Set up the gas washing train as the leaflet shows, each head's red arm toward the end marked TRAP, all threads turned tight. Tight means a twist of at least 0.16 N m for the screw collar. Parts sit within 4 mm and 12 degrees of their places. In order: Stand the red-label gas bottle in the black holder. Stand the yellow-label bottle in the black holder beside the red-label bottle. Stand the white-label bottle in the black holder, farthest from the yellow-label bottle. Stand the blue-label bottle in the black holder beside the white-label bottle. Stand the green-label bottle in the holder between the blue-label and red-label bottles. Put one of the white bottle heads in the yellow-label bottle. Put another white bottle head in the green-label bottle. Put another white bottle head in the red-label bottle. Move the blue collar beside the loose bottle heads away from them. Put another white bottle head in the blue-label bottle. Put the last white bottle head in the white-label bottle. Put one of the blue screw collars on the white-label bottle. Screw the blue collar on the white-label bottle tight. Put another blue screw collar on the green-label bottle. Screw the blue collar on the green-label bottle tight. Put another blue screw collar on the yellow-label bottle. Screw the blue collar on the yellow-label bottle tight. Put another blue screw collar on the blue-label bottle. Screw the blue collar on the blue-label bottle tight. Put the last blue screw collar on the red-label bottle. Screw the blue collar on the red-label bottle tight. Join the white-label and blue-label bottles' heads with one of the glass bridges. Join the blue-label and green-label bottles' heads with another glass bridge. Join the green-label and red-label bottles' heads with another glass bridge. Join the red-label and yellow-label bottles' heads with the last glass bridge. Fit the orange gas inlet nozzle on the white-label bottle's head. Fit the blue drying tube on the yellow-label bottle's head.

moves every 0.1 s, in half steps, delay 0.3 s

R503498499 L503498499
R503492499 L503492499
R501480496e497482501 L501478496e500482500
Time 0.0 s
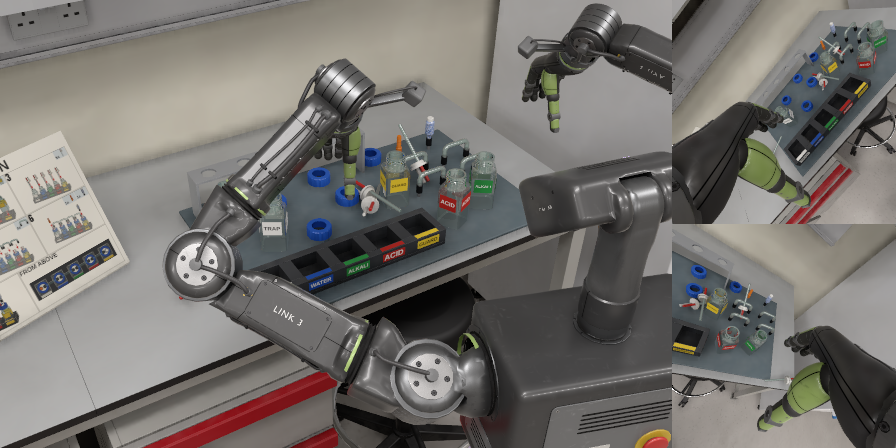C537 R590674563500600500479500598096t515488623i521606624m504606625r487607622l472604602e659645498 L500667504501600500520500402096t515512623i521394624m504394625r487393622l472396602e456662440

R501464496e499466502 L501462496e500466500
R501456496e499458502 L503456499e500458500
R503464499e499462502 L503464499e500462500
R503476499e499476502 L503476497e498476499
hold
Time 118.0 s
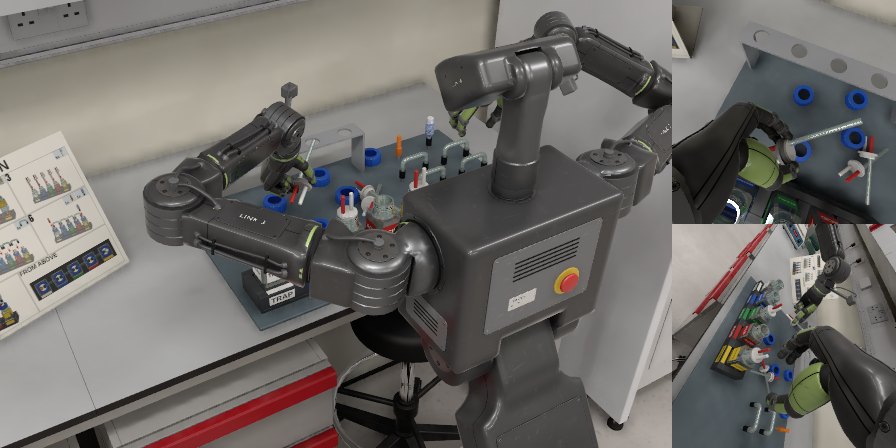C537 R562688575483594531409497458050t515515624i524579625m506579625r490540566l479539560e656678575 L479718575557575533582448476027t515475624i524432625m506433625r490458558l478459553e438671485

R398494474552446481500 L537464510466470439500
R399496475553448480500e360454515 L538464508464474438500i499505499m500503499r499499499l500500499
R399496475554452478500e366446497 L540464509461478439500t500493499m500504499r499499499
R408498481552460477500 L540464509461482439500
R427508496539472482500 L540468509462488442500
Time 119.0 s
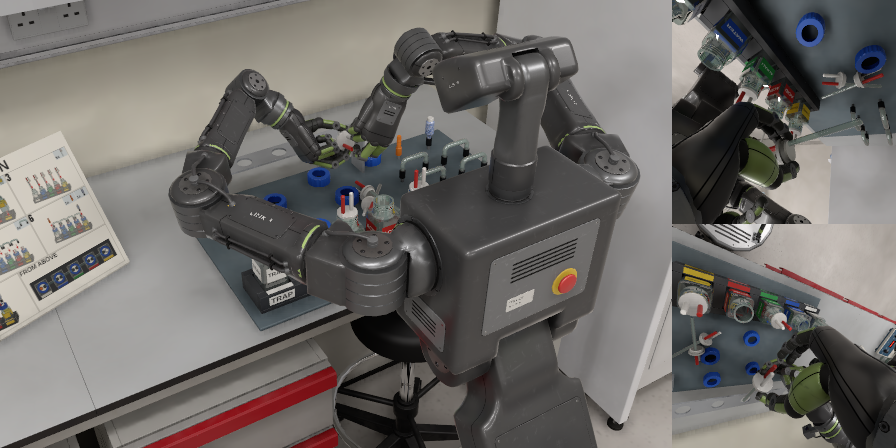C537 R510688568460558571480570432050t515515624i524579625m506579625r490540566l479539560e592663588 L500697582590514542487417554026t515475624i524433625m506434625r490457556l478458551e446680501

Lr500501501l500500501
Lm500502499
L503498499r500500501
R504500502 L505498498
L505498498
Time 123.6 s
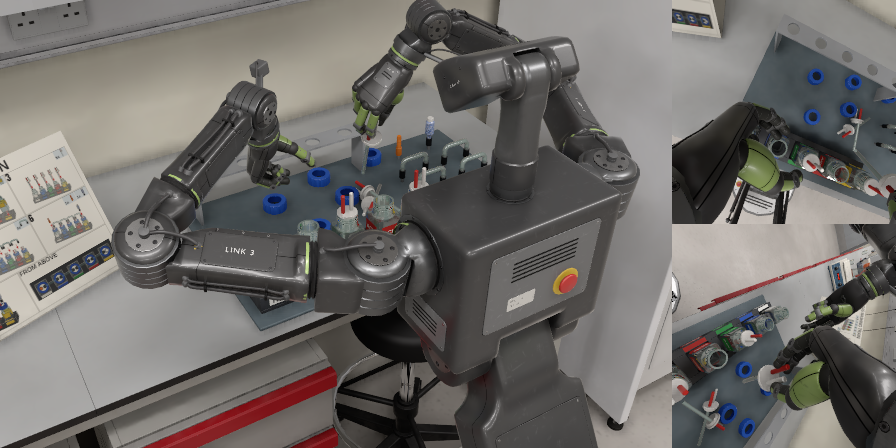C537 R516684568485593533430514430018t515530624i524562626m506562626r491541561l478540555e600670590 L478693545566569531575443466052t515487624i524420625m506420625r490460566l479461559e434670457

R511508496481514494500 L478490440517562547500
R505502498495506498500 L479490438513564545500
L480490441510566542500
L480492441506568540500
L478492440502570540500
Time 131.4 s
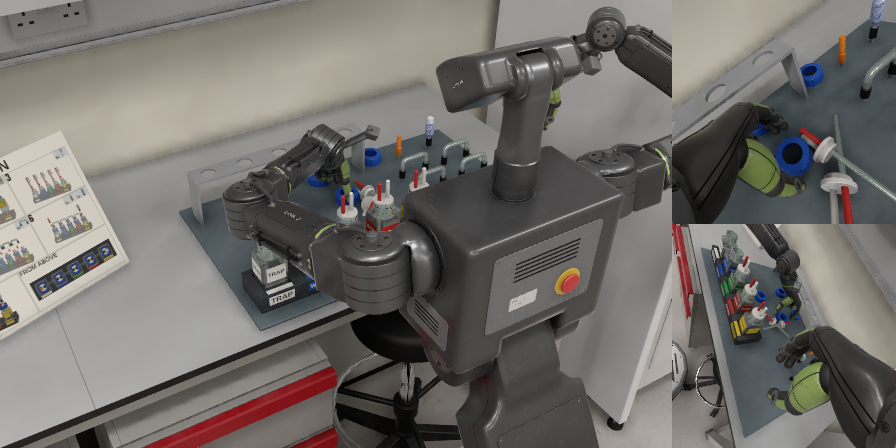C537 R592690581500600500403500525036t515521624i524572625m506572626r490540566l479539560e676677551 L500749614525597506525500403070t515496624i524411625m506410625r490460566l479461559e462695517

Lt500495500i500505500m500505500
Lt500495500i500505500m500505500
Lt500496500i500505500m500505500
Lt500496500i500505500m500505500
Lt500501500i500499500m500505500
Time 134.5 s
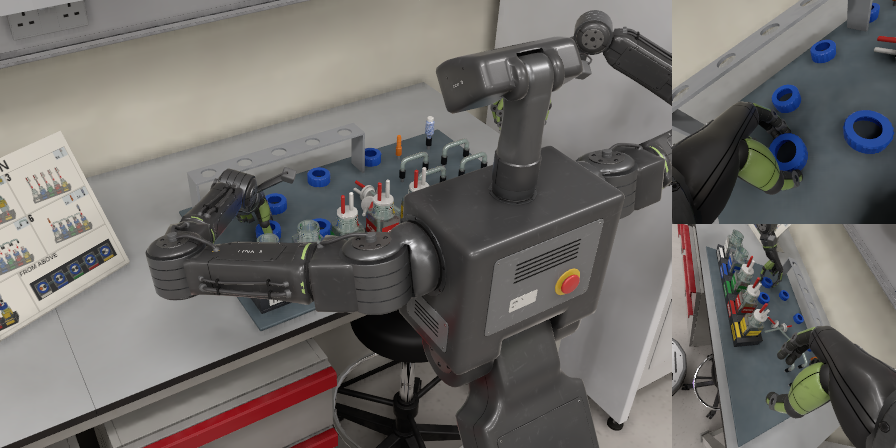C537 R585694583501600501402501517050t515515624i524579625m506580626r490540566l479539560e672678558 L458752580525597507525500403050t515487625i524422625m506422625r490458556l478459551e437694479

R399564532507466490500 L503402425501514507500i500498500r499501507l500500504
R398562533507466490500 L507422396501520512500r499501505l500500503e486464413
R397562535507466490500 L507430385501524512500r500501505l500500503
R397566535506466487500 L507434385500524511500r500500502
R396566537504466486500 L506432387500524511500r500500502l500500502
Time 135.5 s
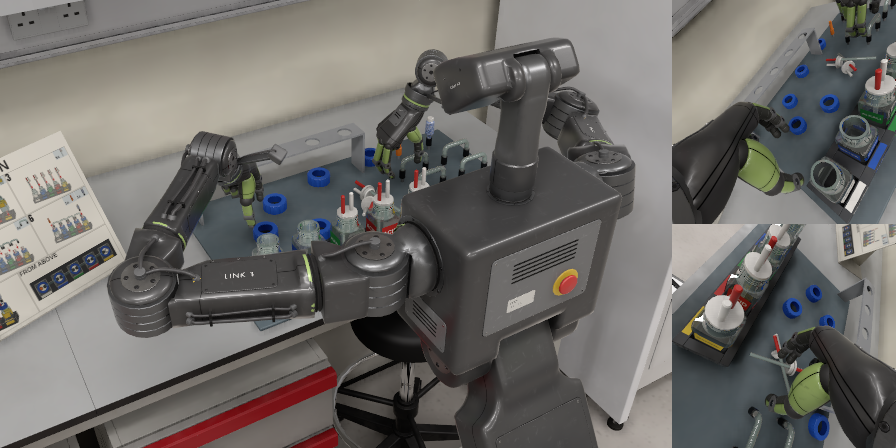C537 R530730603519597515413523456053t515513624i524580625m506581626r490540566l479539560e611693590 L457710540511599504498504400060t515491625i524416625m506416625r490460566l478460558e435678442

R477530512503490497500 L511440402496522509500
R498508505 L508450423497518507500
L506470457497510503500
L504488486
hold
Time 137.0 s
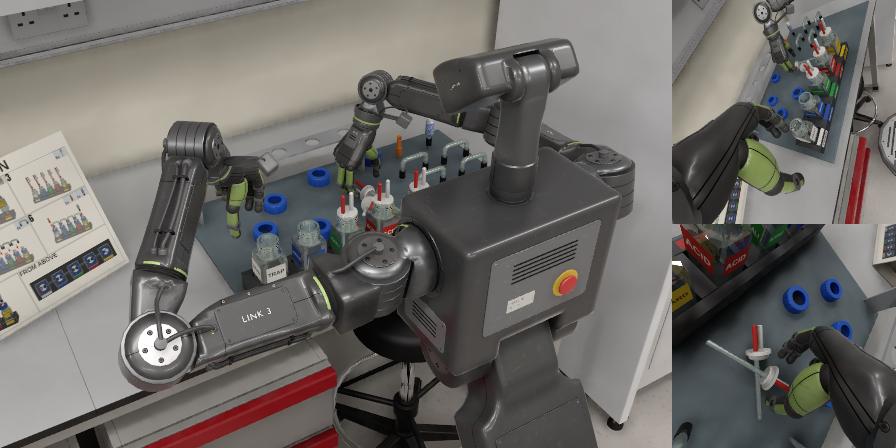C537 R512745610523595521426531440053t515513624i524580625m506581626r490540566l479539560e584695586 L460689505500600500472500404060t515491625i524416625m506416625r490460566l479461559e443678419

R510534502498500504500
R511530505499498502500
R507518503
hold
hold
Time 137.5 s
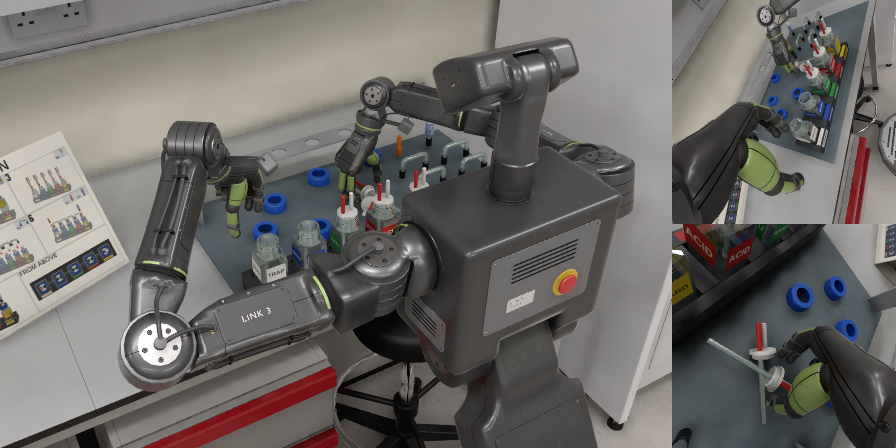C537 R513750610522596519426529439053t515513624i524580625m506581626r490540566l479539560e585697586 L460689505500600500472500404060t515491625i524416625m506416625r490460566l479461559e443678419

hold
Rt500506500i500495500m500495500 Lt500495500i500505500m500505500
hold
Rt500506500i500495500m500495500 Lt500499500i500501500m500501500
Rt500504500i500495500m500495500 Lt500495500i500502500m500502500r500500498l500500499
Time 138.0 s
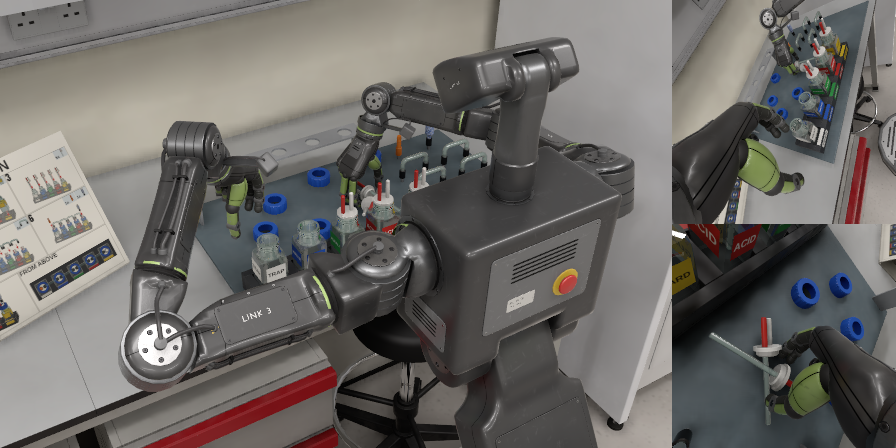C537 R513752611521596519427529438053t515513624i524580625m506581626r490540566l479539560e585698586 L460689505500600500472500404060t515491625i524416625m506416625r490460566l479461559e443678418

Rt500504500i500495500m500495500 Lt500501500i500501500m500501500r500500499l500500501
Rt500504500i500494500m500494500 Lt500496500i500503500m500503500l500501500
Rt500504500i500494500m500494500 Lt500501500i500501500m500501500r500500501l500500501
Rt500499500i500494500m500494500 Li500499500
Ri500499500m500494500 Lt500501500i500499500m500499500
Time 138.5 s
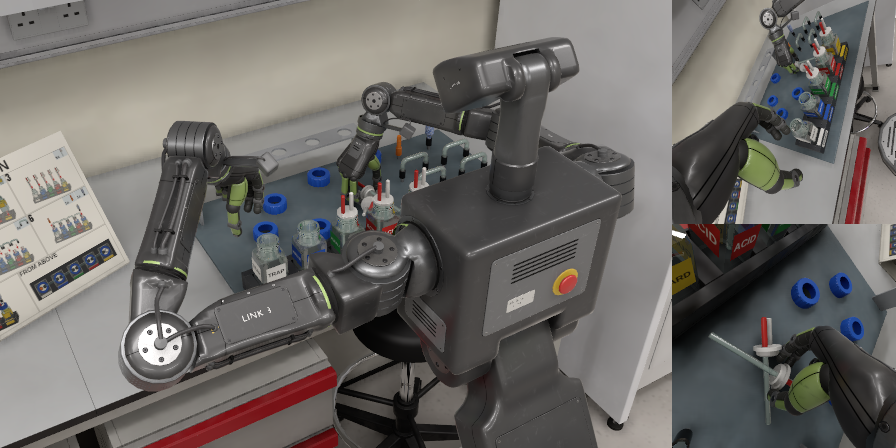C537 R513752611521596519427529438037t515520625i524572626m506572626r490540566l479539560e585698586 L460689505500600500472500404050t515485625i524420626m506420625r490460565l479461559e443678418

Rm500494500
Rm500494500
Rm500494500
Rm500494500
Rm500494500
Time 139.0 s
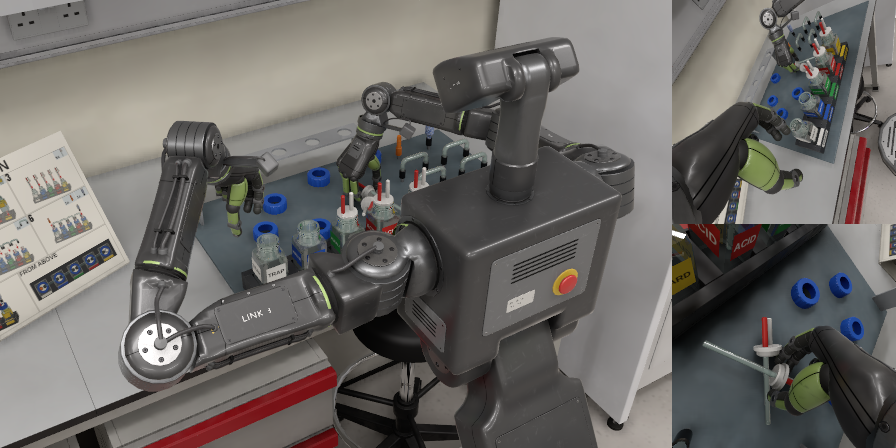C537 R513752611521596519427529438032t515520625i524569626m506564626r490540566l479539560e585698586 L460689505500600500472500404050t515486625i524421626m506421625r490460566l478461560e443678418

Rt500504500i499498500m500498499
Rt500509499i499496499m500497498r500500499l500500499
R503494499t500513498i499494499m500496497r500500497l500500497 L505498504500498500500
R503468499t500510498i500495499m500497498l501500497 L513496534496484489500
R503436499t500507498i500496499r500500497 L523494571492468479500
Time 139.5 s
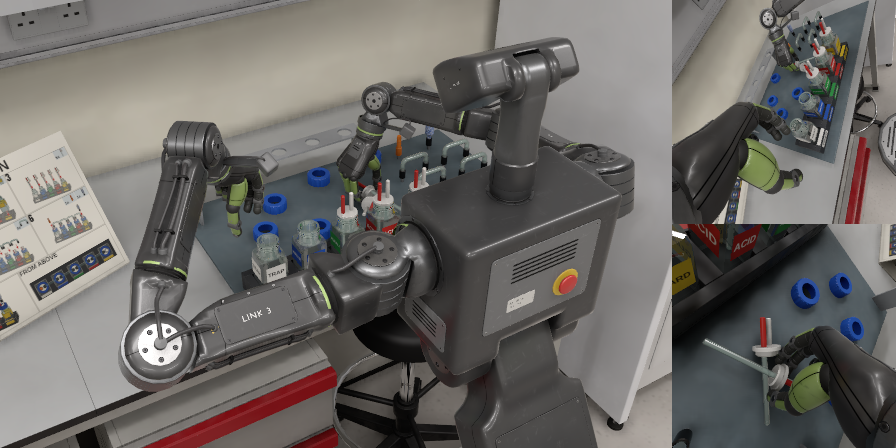C537 R513752611521596519427529438029t515519625i524569626m506557627r490540566l479539560e585698586 L460689505500600500472500404050t515486625i524421626m506421625r490460566l478461560e443678418

R501410494503498503500t500507499r500500497l500500497 L532492601487454470500e460474605
R499394482508494506500 L535490618480446465500e464466626
R495392461521486512500r500501497 L538490626476444465500
R490400439535478515500l500501499 L539492624473444468500
R486408424545472518500l500501499e529462508 L540492623468446468500
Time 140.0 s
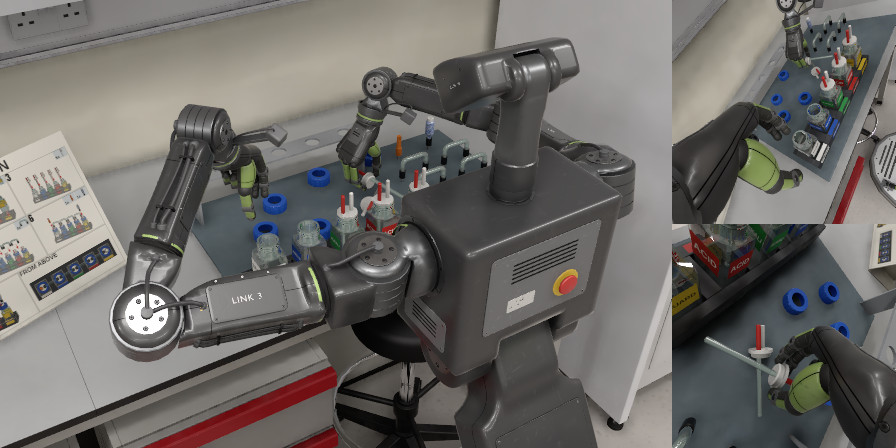C537 R513741610520596520427528438027t515521624i524568626m507558625r490540562l479539556e586693587 L464689518515599495493496400050t515486625i524421626m506421625r490460566l478461560e437675433

R483416414548470519500r499501499e519456506 L539492624464446469500
R482420413552470516500m500497499l500501499e502456501 L536492625460450471500e518484587
R482424418551472514500 L537494624458452472500e553468646
R485438434542478510500 L534492611456460476500
R492458455532486507500 L533496598460468478500
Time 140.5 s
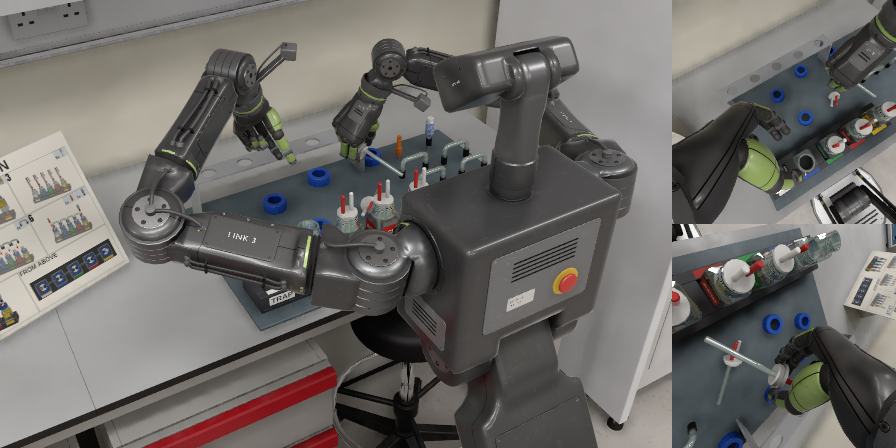C537 R508714596499585553435540435027t515521625i524568626m507558625r490541559l479540554e594682590 L475686553551585485536463414050t515486625i524421626m506421625r490460566l478461560e436666472

R495468467522490505500 L531498584467472481500
R498480479512494503500 L542508558473480486500
L543516532482486492500
L526510511
L508500501498498499500
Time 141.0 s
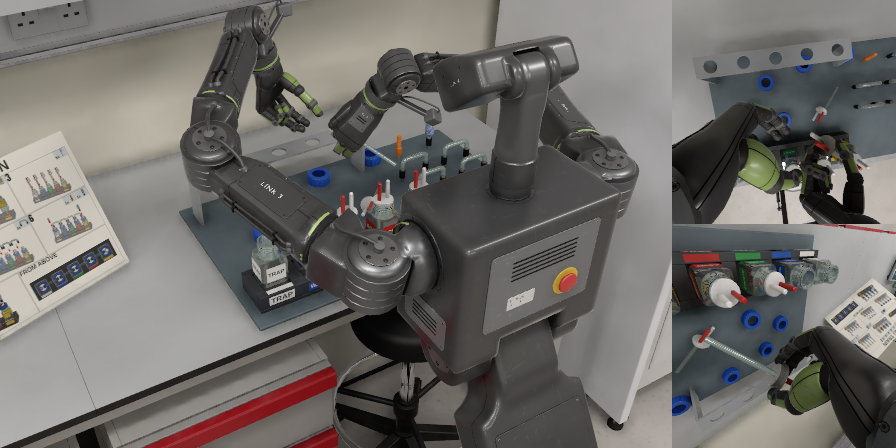C537 R504698581480559578442557442027t515521625i524568626m507558625r490541559l478541553e590672589 L484684582575563479547427451050t515486625i524421626m506421625r490460566l478461560e453660506

hold
hold
hold
hold
R503500499 L499498497
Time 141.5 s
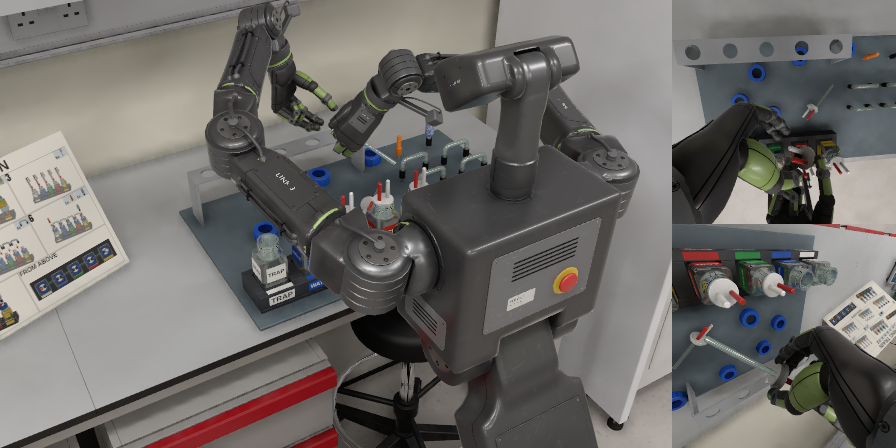C537 R503697581479558579442558442027t515521625i524568626m507558625r490541559l478541553e590672589 L490686586579557478547421461050t515486625i524421626m506421625r490460566l478461560e459661513

hold
hold
hold
L511512490510498493500t500491500i500509500m500508500
L523526484516498488500t500488500i500512500m500512500
L529526484511498490500t500488500i500513500m500512500
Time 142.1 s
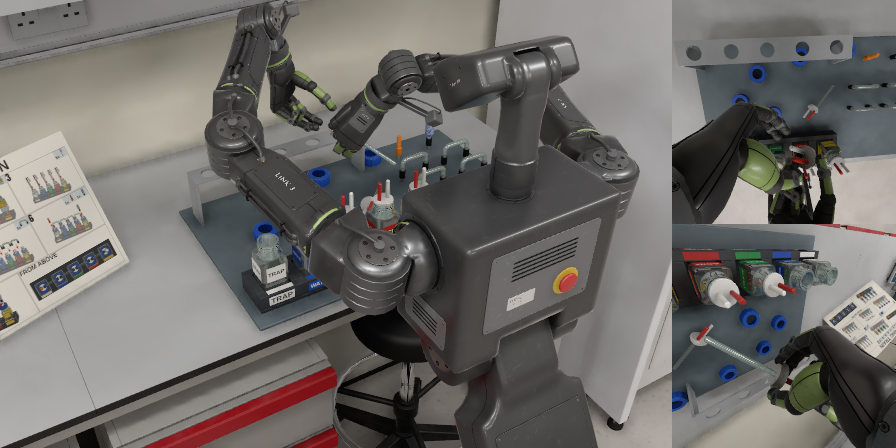C537 R503698581479558579442557442027t515521625i524568626m507558625r490541559l478541553e590672589 L489686586579557478547421460050t515486625i524421626m506421625r490460566l478461560e459661513

L531520490t500489500i500513500m500512500e490510489
L522512494t500489500i500506500e499500497
Lt500496500i500506500e502500501
Rt501507499m499498499 L503498497t500498499i499502499m500501499
Lt500497498i499503499m500502499r500500498l501500498
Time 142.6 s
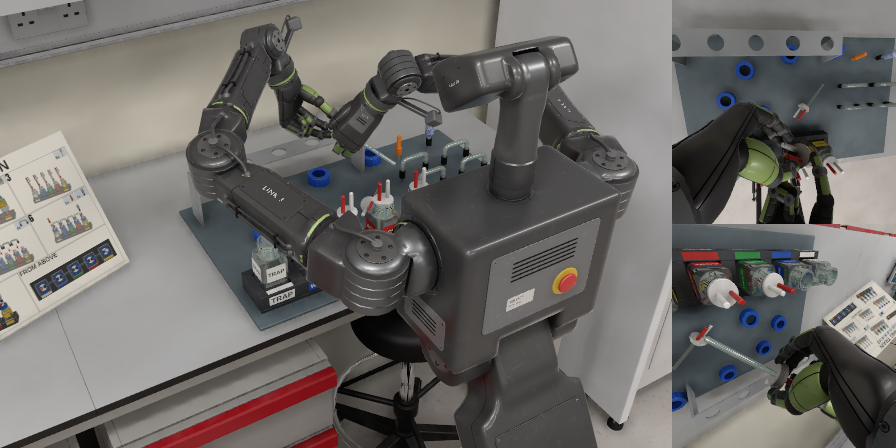C537 R503698580479558579442558442027t515521625i524568626m507558625r490541559l478541553e590672589 L495692584583554484542421455023t515473625i524435626m506434626r490460566l478461560e452666507

Lt500493498i499505499m500505499r500500497
Lr500500497l501500497
Lt500494499r500500497
hold
Lr500499498l500499498
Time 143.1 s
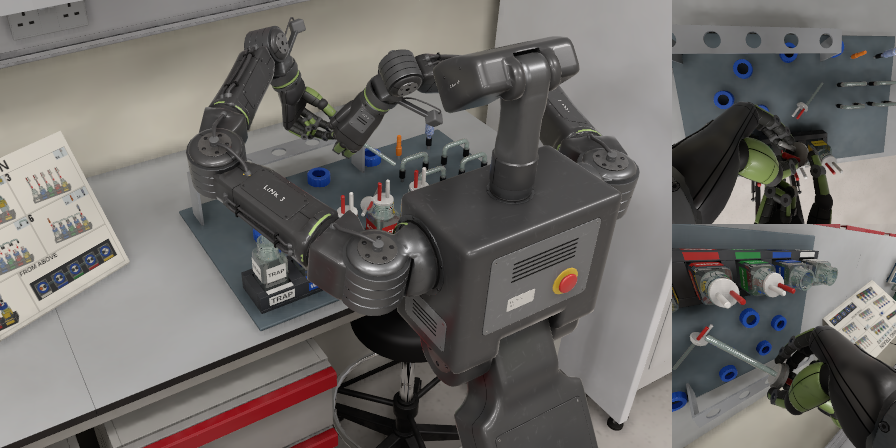C537 R503698581479558579442557442027t515522625i524568626m506558625r490541559l478541553e590672589 L496692584583554484542421455017t515471624i524439626m506437626r490460564l479461558e452665507

hold
Rt500503500i499498500m500499500
Rt500499500i500499500m500499500
Rt500498500i500502500m500502500
Rt500496500i500504500m500505500
Rt500491500i500510500m500517500r500500502l500500501
Ri499514499m500521500r500500503l500499504
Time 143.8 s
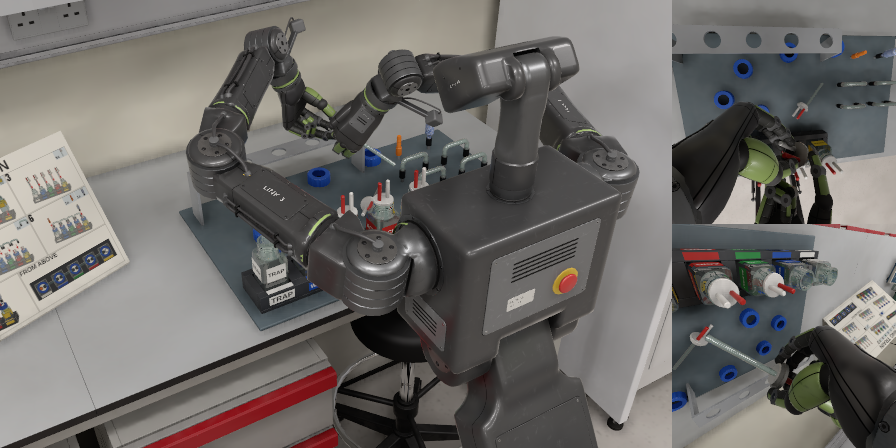C537 R503698581479558579442558442028t515521625i524569626m506558626r490541559l478541553e590672589 L496692584583554484542421455016t515470625i524441626m506438626r490459561l479459555e452665507

Rt500496499i499509499r500500504
Ri499502500l501499504
Rt500501500i500498500r500500502
Rr500500502
R505488485l500500501
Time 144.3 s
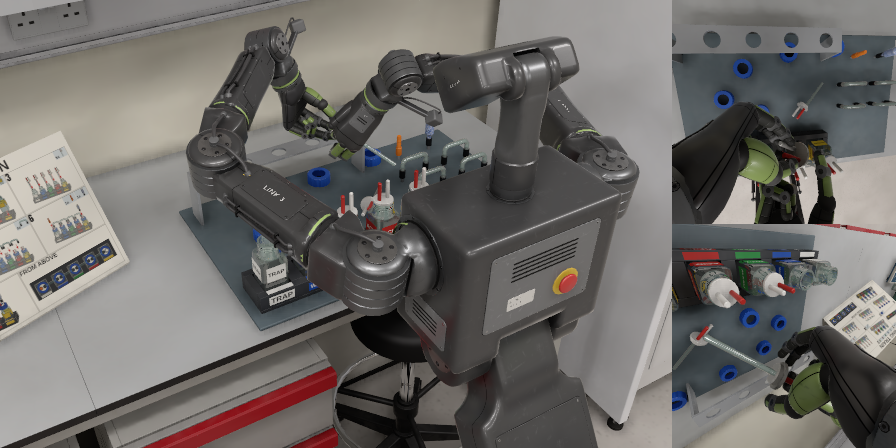C537 R503698581479558579442557442053t515512625i524582625m506579626r490541562l478540556e590672589 L496692584583554483542421455016t515470625i524441626m506438626r490459561l479459555e452665507

R513470460l500500501
R537464455490508507500r500499501 L503478497
R575472474474518515500 L503444497502500501500
R606482497462528522500r500499501 L501422492511508505500
R622488510456536526500 L500420480528520510500
